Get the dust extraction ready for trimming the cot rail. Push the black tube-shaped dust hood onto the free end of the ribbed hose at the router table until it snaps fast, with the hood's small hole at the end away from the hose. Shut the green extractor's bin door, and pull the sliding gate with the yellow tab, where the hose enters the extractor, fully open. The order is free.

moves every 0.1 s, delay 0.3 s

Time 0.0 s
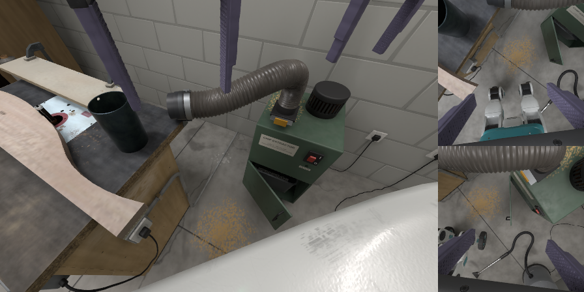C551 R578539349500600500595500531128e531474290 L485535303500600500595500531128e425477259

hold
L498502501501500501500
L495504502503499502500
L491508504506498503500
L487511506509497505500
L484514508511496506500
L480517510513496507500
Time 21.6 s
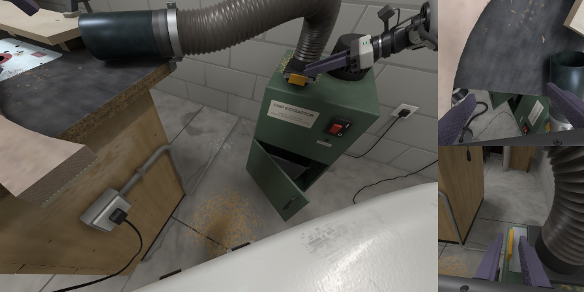C551 R575571393426556537545500589028e578509315 L421520319535590527495472596128e380499239

R497502502
R499501500
hold
R500500500500500500472
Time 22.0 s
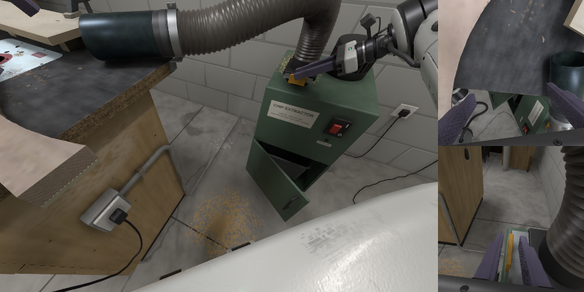C551 R570576396426556538545500589028e573514317 L421520319535590527495472596128e380499239

hold
hold
hold
hold
hold
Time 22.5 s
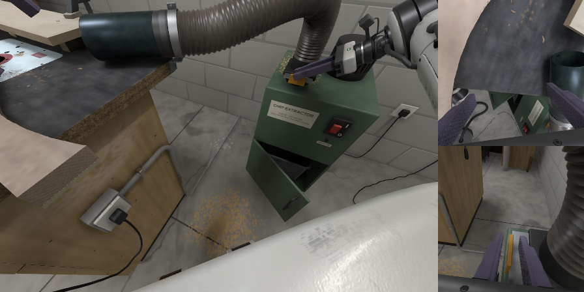C551 R570576396426556538545500589028e573514317 L421520319535590527495472596128e380499239

hold
hold
R496500492
R492500484
R487500473
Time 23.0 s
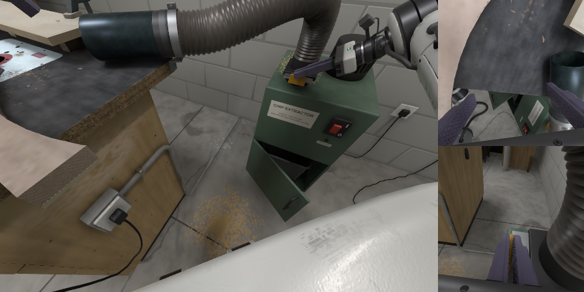C551 R570576396426556537545500589007e573514317 L421520319535590527495472596128e380499239

R484500467
R482500465
R483500466
R485500471
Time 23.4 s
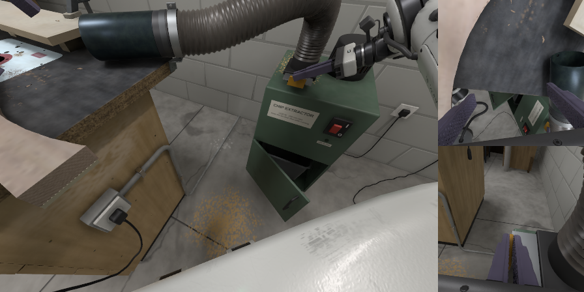C551 R566576389426556538545499589007e565505316 L421520319535590527495473596128e380499239

R488500477
R492500483
R494500488
hold
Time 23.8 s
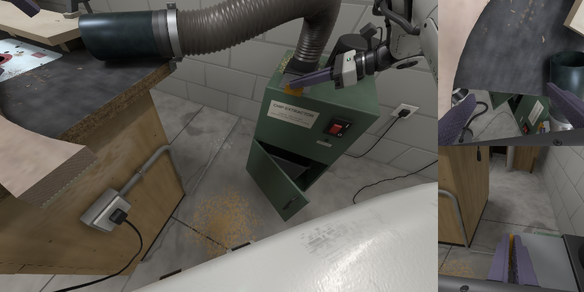C551 R560576377426556538545499589007e557498314 L421520319535590527495473596128e380499239

hold
hold
R498500496498500501521
R499500499
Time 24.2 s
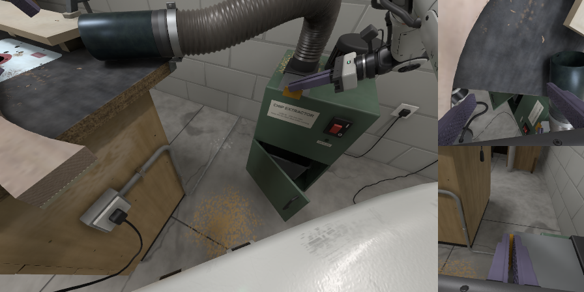C551 R559576375426556538545499589007e556498313 L421520319535590527495473596128e380499239

R500500499
hold
R504498498
R510496495
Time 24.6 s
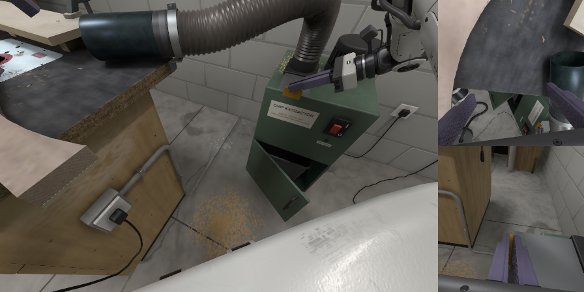C551 R559576375426556537545500589009e557498314 L421520319535590527495472596128e380499239

R516493492
R520492490
R524493487500501499500
R526496484499502499497
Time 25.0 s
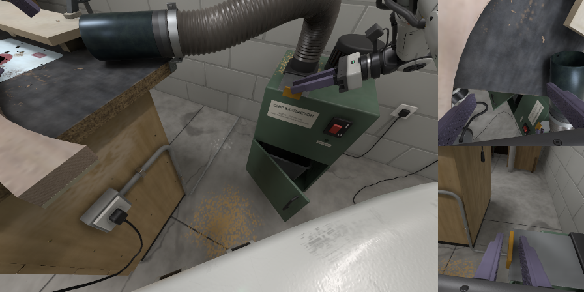C551 R562575374426556537545500589028e558498314 L421520319535590527495472596128e380499239

R524503482498504499500
R520510481497507498500
R514520481496509496500
R508528481495511495495
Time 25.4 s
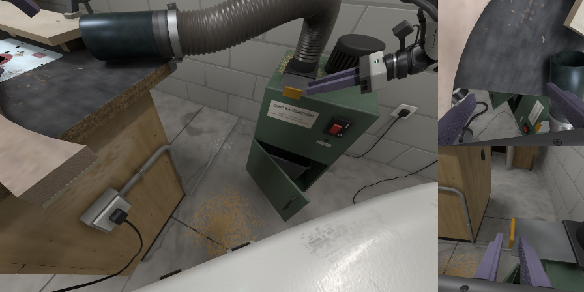C551 R573572367428557539548501588028e563496312 L421520319535590527495472596128e380499239

R502538482494514495500
R497544481493515495497
R495547481492516494500
R495548481492516494496
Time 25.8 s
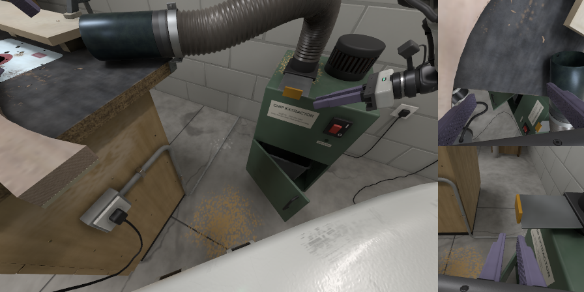C551 R578583359438563546561503579020e562496312 L421520319535590527495472596128e380499239

R495548481493516494500
R495548480493517494497
R495547480492517494500
R495547480492516494500
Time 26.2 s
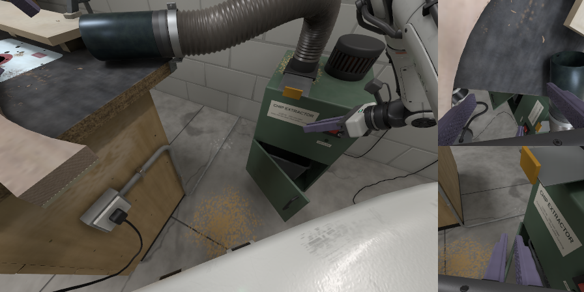C551 R576604350455573552579505561013e553501315 L421520319535590527495472596128e380499239

R495547479492516494500e476526503
R496547478493516494497e464538500
R496547479493516494500e451549493
R496546481493516494495e451549487
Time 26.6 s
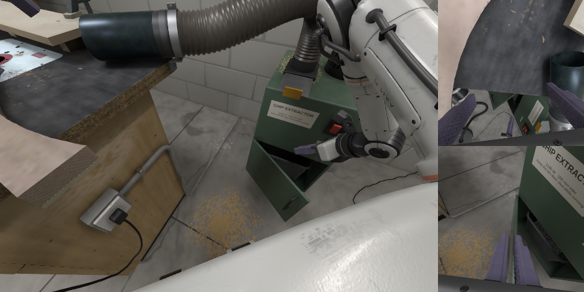C551 R574625341476582552592503539010e545510317 L421520319535590527495472596128e380499239

R497545484494516495500e467538487
R500546486494515495500e480532489
R503545490494513495500e484534488
R504543494495512496500e487533488
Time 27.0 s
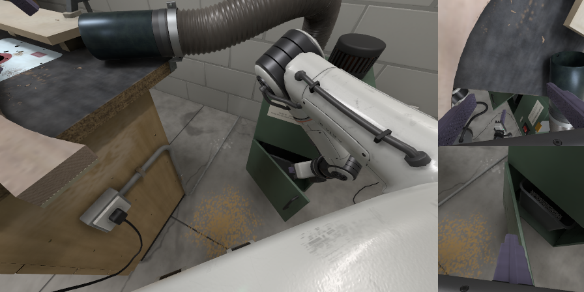C551 R572646332496589546599497515000e527529314 L421520319535590527495472596128e380499239

R506540497496510496500e495530491
R507536500496509497500e502524495
R507530501496507498500e505520497
R506524502497505498500e506516498
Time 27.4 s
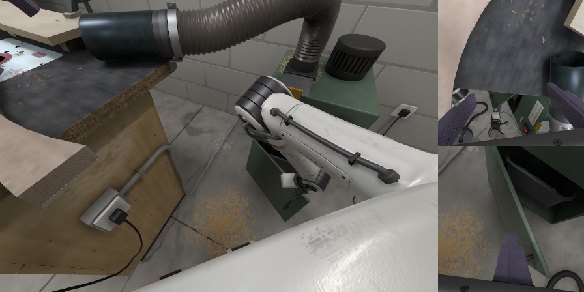C551 R574668328511592537599490494000e519547308 L421520319535590527495472596128e380499239

R505517501499504498500e503513497
R503512501499503499500e500510496
R501506501e499506497
Re499501499
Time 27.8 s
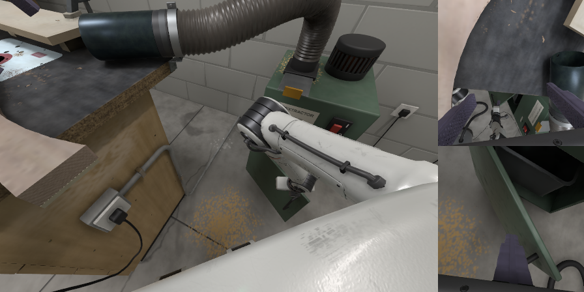C551 R577679329517593532598487485000e521555307 L421520319535590527495472596128e380499239

hold
hold
R503500502
R507500504
R513500506501500499500e503508498
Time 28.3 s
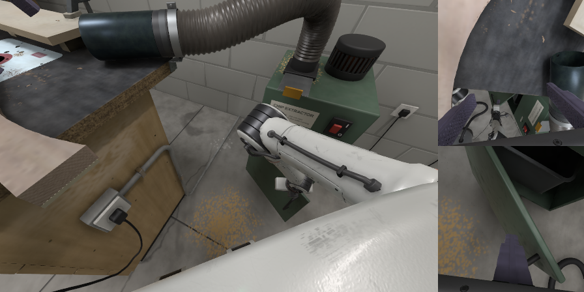C551 R577680329518594531598487484000e521556306 L421520319535590527495472596128e380499239

R518500509e501512495
R522500513502501499500e504515495
R526500517503501498500e507517495
R527500518503501498500e508519494
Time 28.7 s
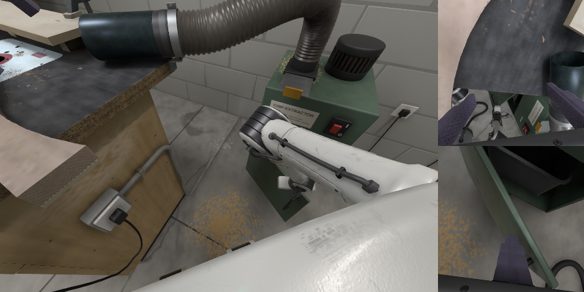C551 R581681331519593531598486484000e522558306 L421520319535590527495472596128e380499239

R528500519504501498500e511517496
R527500521504501498500e513516497
R526500522504502498500e515514499
R524500523503502498500e518509502
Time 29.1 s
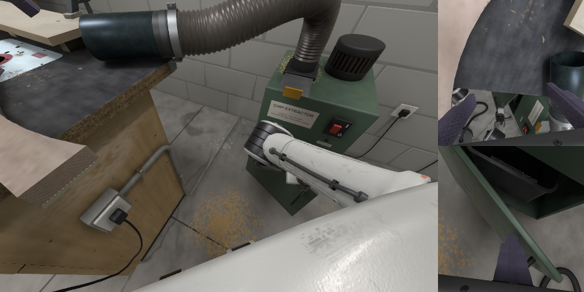C551 R594681340521591535597484482000e527567304 L421520319535590527495472596128e380499239

R523499523503501497500e519505504
R520499521503501498500
R517500519503501498500
R514500517503501498500
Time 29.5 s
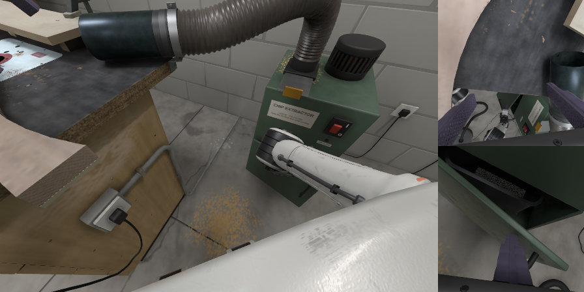C551 R605681350525588539596482479000e535571305 L421520319535590527495472596128e380499239

R510500514
R509500512502500499500
R507500511
R506500510501501499500
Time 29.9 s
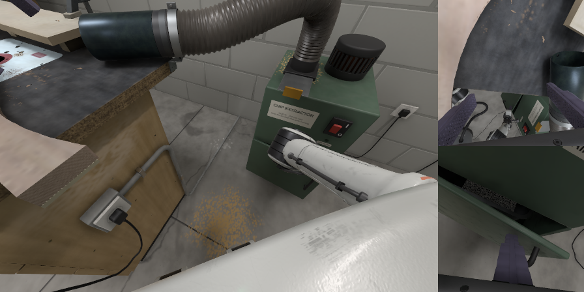C551 R611681357528586542595481477000e540572306 L421520319535590527495472596128e380499239

R505499510
R505499508501500500500
R504500506501500500500
R503500504e501506496
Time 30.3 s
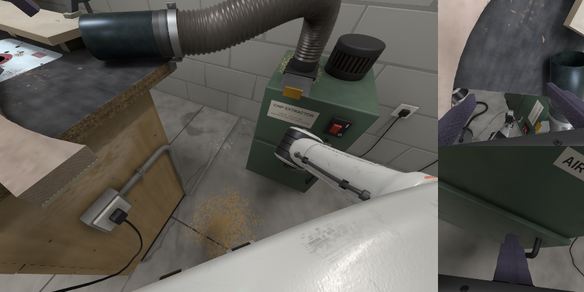C551 R614681361529585543595480476000e545572307 L421520319535590527495472596128e380499239

R501500503
R500501502
hold
hold
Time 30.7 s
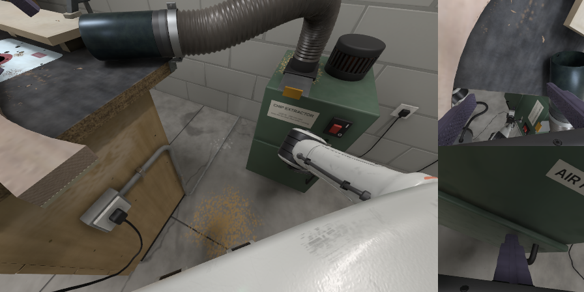C551 R616681364529585544595480475000e547574306 L421520319535590527495472596128e380499239

hold
R497497495
R494493490500500500510
R491489484500500499508
R488487478500500500540
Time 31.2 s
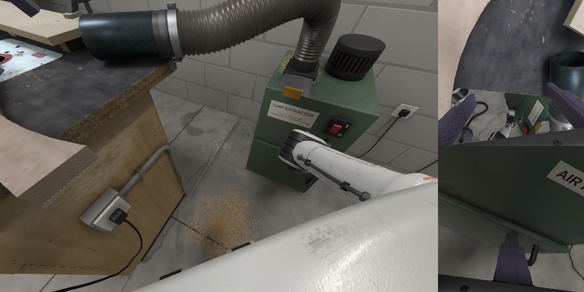C551 R616681364529585544595480475000e547574306 L421520319535590527495472596128e380499239

R485484474501500500540
R484482471500500500540
R484483473500500500540
R487485476500500500540
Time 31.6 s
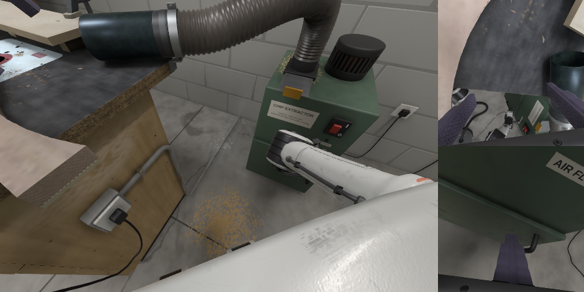C551 R611675355529585544595480475006e534572304 L421520319535590527495472596128e380499239

R490489482500500500540
R493493488500500500540
R497497493499500500540
R499499498499500500533
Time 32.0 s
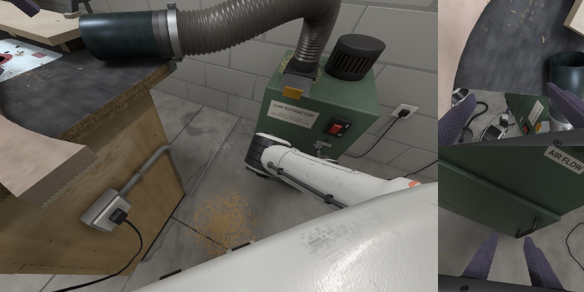C551 R605669345529585544595480475054e524570301 L421520319535590527495472596128e380499239

hold
hold
hold
hold
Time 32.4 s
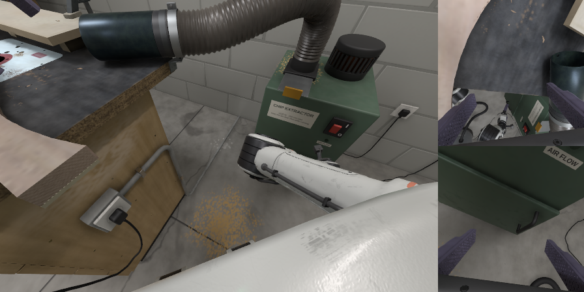C551 R603667342530585544595480476128e521569299 L421520319535590527495472596128e380499239

hold
hold
hold
hold
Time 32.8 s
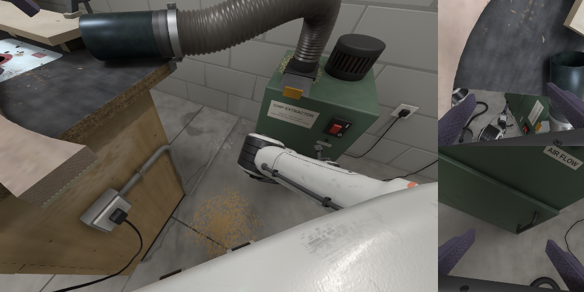C551 R603667342530585544595480476128e521569300 L421520319535590527495472596128e380499239

hold
hold
hold
hold
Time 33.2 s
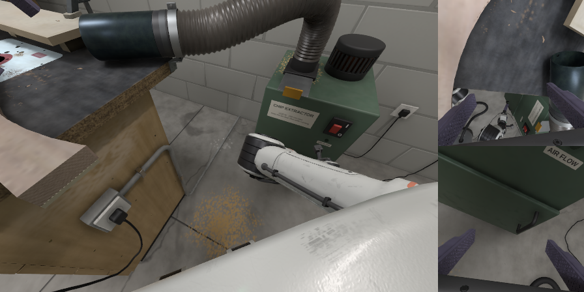C551 R603667342530585544595480476128e521569300 L421520319535590527495472596128e380499239

done
